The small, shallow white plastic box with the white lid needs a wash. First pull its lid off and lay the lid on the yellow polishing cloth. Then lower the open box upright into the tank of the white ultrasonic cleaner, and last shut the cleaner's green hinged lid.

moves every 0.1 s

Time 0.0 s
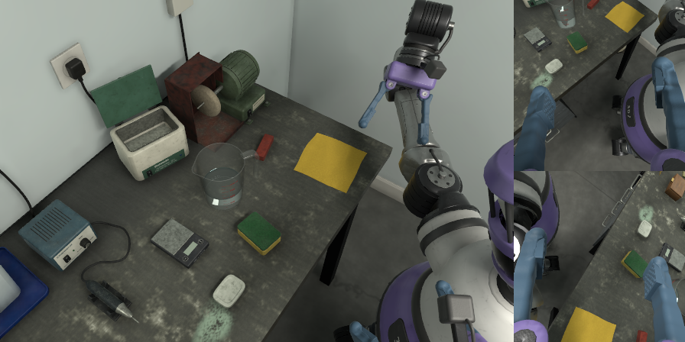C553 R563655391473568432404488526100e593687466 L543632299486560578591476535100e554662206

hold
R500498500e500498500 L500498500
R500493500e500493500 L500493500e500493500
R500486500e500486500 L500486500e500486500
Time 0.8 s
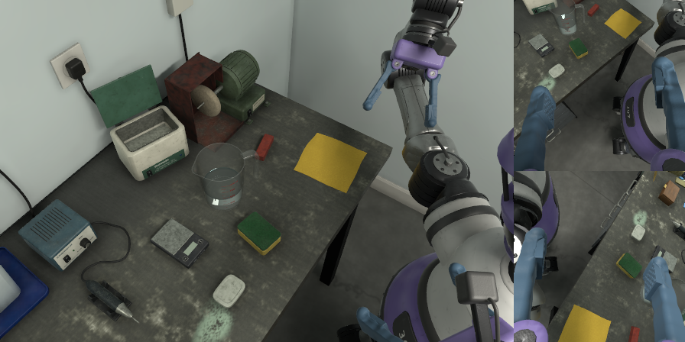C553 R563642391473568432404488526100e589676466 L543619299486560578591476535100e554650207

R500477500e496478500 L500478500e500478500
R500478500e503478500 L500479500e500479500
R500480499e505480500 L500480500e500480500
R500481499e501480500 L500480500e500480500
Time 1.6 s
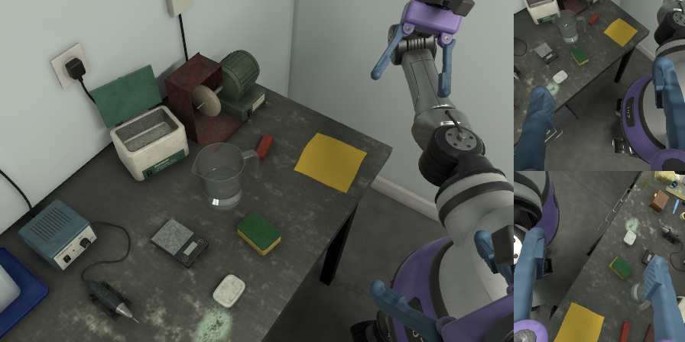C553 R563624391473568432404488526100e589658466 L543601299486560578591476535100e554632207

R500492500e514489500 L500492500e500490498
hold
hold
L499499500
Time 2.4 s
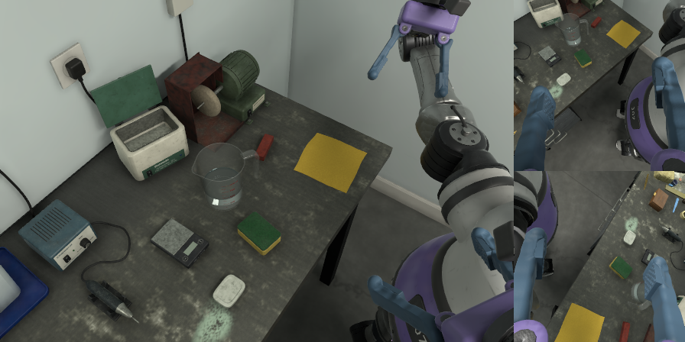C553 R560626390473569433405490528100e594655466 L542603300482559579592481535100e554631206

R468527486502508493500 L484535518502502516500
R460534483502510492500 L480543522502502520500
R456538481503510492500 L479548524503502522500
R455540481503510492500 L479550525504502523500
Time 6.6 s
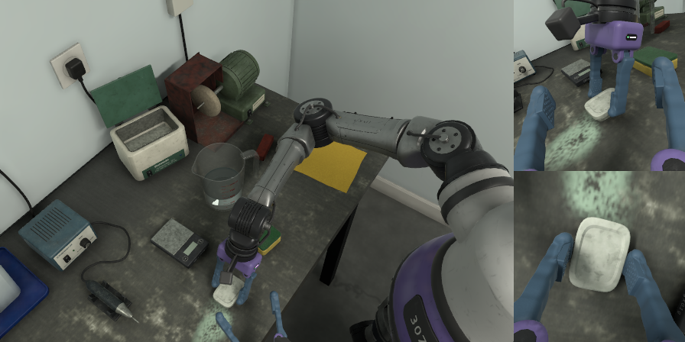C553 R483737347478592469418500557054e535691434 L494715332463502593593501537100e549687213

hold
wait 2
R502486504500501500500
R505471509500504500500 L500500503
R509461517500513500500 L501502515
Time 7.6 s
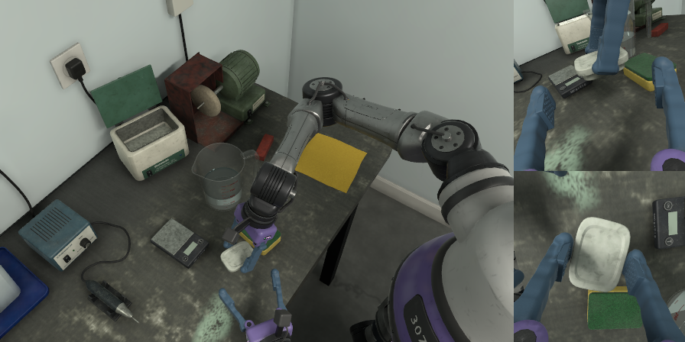C553 R489716360466592480449500586053e539681443 L495717347463502593593500537100e547697225

R506491516500516500500 L502504527e500516523
R503496508501508500500 L501502514e501509513
L500501504e501503504
R500500499500501499500
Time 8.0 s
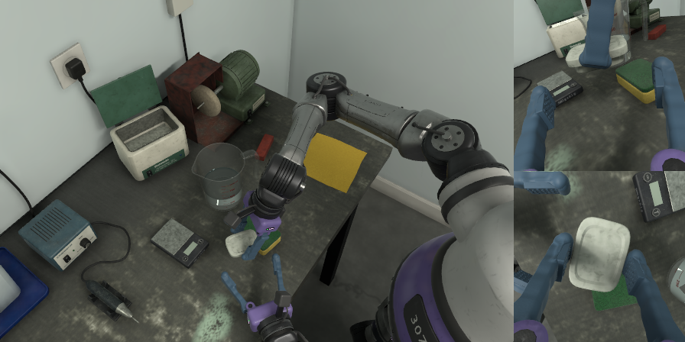C553 R491713365464592486463500593053e541680445 L495718355464502593593500536100e547701231

hold
hold
L497500511500500500494
R500500500 L493500523500500500487
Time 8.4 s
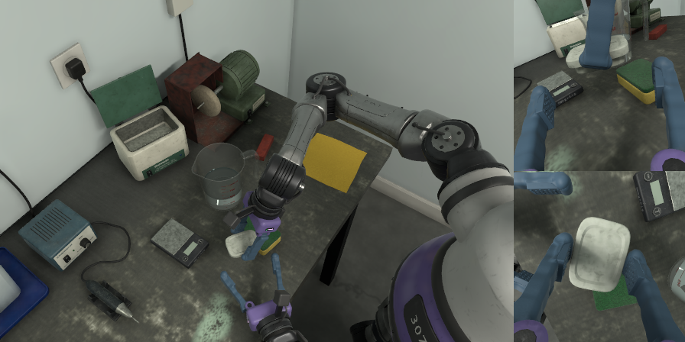C553 R491714364465592486464500593053e540680445 L495718356464502593593500536100e547701233

L491500529
L490500528500500500488
L492500522
L494500516
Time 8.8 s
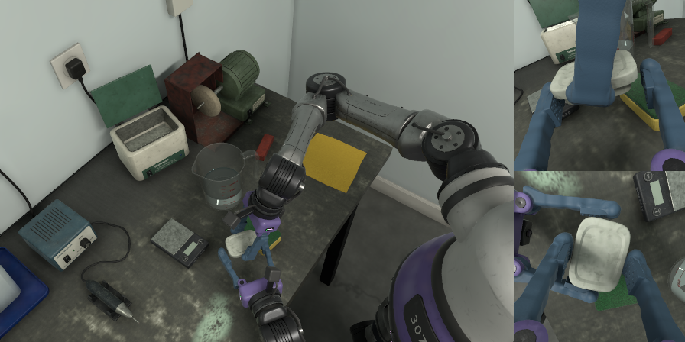C553 R491714365465592486464500593053e540680445 L491718368464501593593500536080e543699245

L496500510
L498500505
L499500502
hold
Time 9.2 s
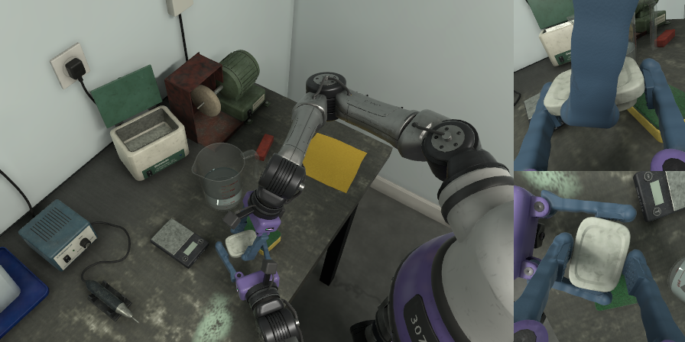C553 R491714365465592486464500593053e540680445 L489718371464502593593500536080e542698249

hold
L500500500500500500475
hold
hold
hold
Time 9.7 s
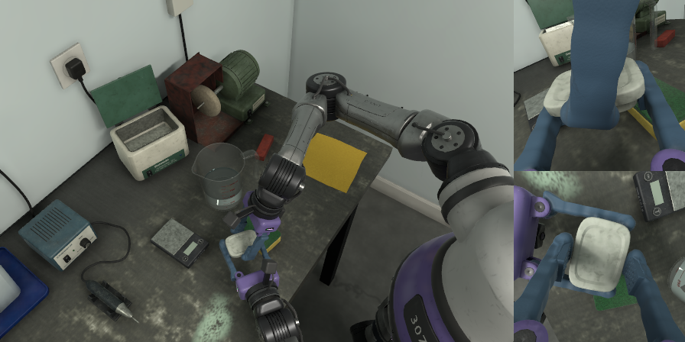C553 R491714365465592486464500593053e540680445 L489718371464502593593500536060e542698249

hold
hold
L500500500500500500494
hold
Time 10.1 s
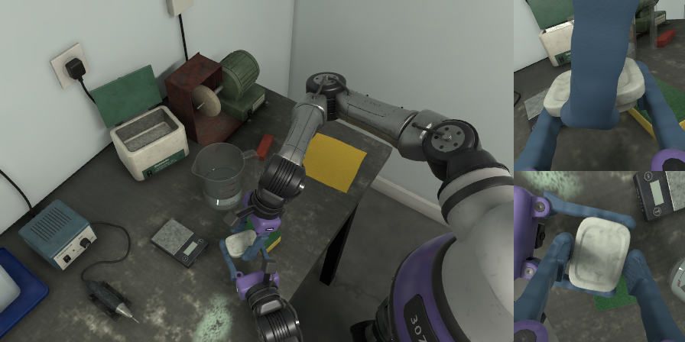C553 R491714365465592486464500593053e540680445 L489718371464502593593500536059e542698249

hold
R500496500
R500493500
R500489500
R500486499 L500504499
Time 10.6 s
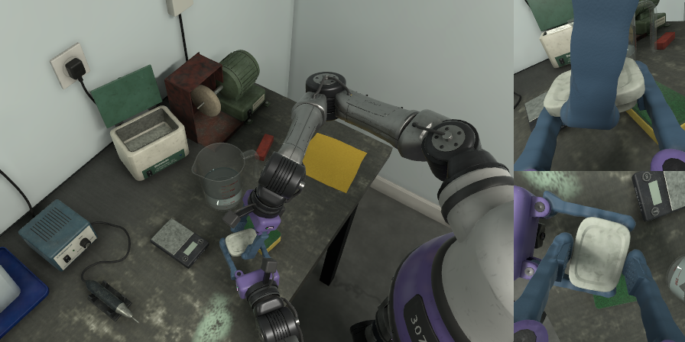C553 R491712365464592486464500593053e540679444 L489717371464502593593500536059e542698249

R500484499
R500486500
R500487501
R500488501
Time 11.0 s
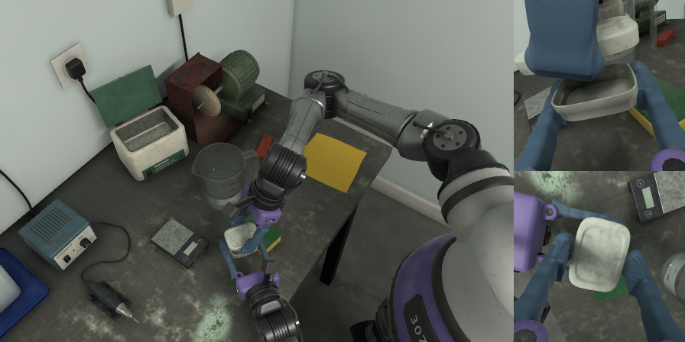C553 R491705364464592486463500593053e538677444 L489718371464502593593500536059e542698249

R500492500
hold
hold
hold
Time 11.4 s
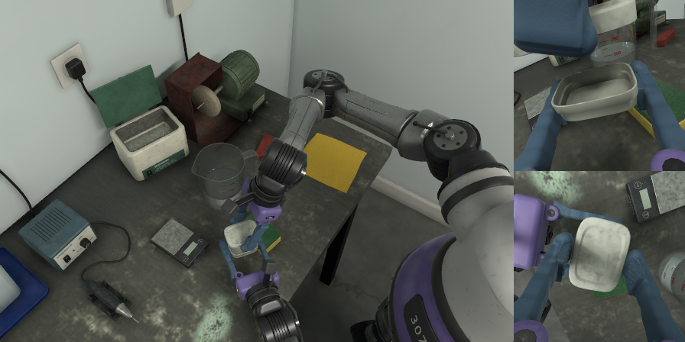C553 R491703364465592486464500593053e538677443 L489718371464502593593500536059e542698249

R507502512
R515504526501501499500
R523506539501501497500
R528507548501502496500
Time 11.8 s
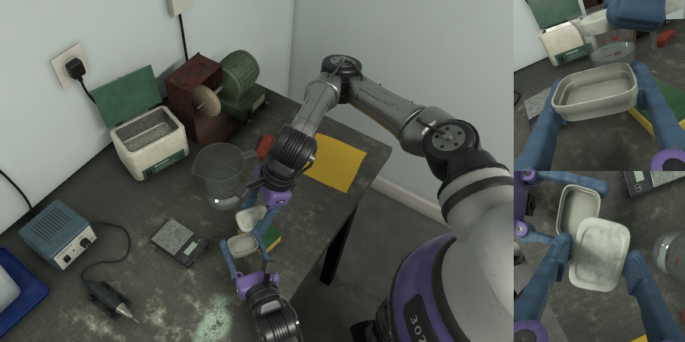C553 R498705378467593487465500594053e548673452 L489718371464502593593500536059e542698249

R531508553501502496500
R533509554501502496500
R534509553501502497500
R535510553501502497500e576447507
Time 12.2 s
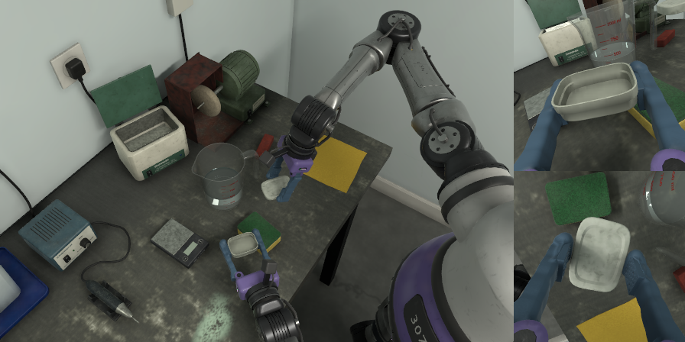C553 R513709401470595490467500595053e579654465 L489718371464501593593500536059e542698249

R536511553501502498500
R537511552500503499500
R539513549500503500500
R540514547500502501500
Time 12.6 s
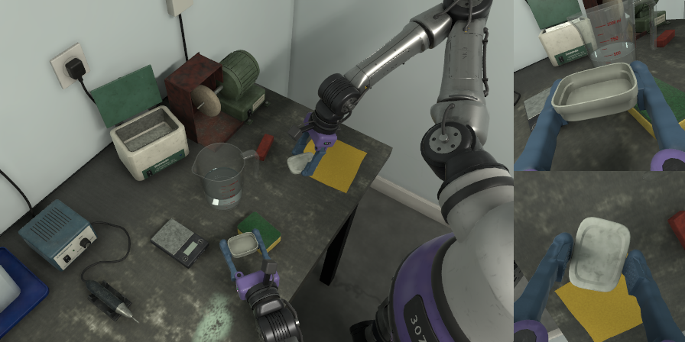C553 R529715423471595491471500596053e610633460 L489718371464501593593500536059e542698249

R542516544500502503500e555481473
R542519540499502504500e549489473
R539522534499502504500e538497478
R533526529500502503500e528504485
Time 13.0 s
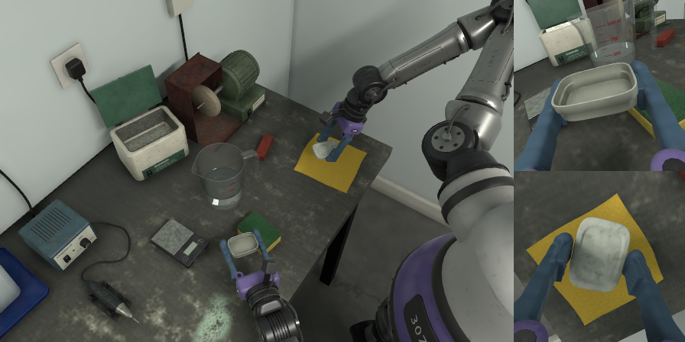C553 R547723440464593490474500597053e632628449 L489718371464501593593500536059e542698249

R520530519500501502500e508507498
R507531509e492509509
R500527503
R499521500
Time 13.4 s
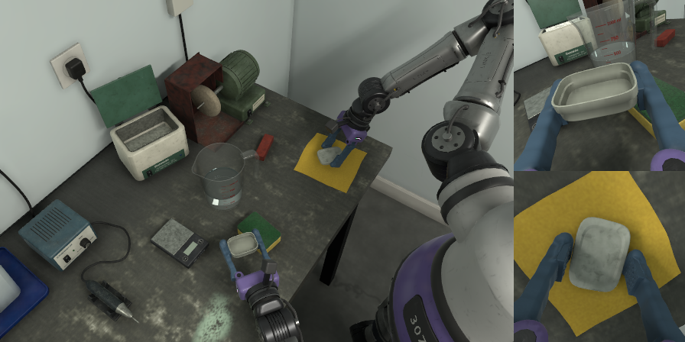C553 R550736444463592490474500597053e632632451 L489718371464502593593500536059e542699248

R500512499
R500506500500500500513
hold
hold
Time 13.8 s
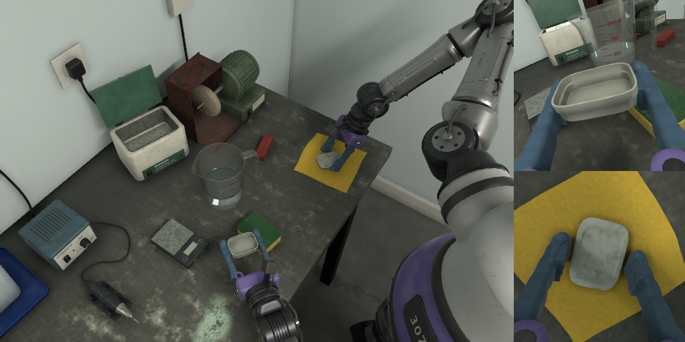C553 R550739444463592490474500597066e629633453 L489718371464502593593500536059e542698248

R499500500
hold
hold
R501485500500500500503
R501470498500500500506
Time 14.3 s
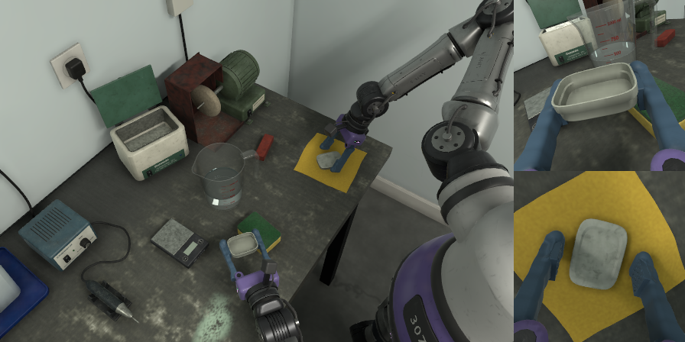C553 R550736444463592490474500597070e630632452 L489718371464502593593500536059e542698248

R494463491501500499500
R482462483501499497500e499491497
R468467474501498496500
R458473466501498495500
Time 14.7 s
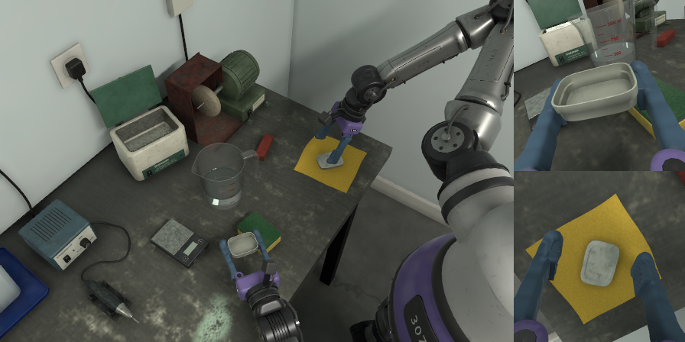C553 R542720437466594491473499596073e629627450 L489718371464501593593500536059e542698248

R454476460501498495500
R454477458500498497503
R457479455500498499500e443529525
R460481452500498501500e438538521
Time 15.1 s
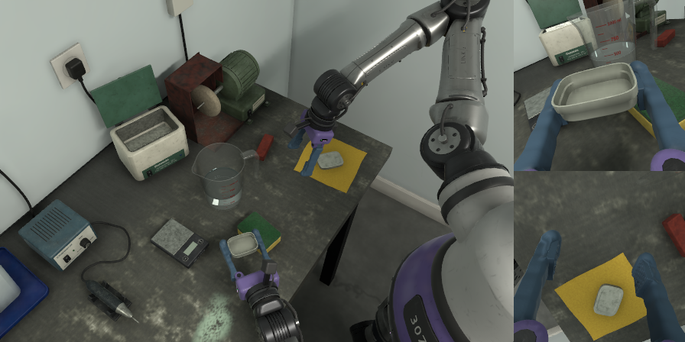C553 R523710418472596491470500595076e605635462 L489718371464502593593500536059e542698249

R462483449499498503500e434544514
R464486446498498504500
R467488443498498505500
R470490442498498506500
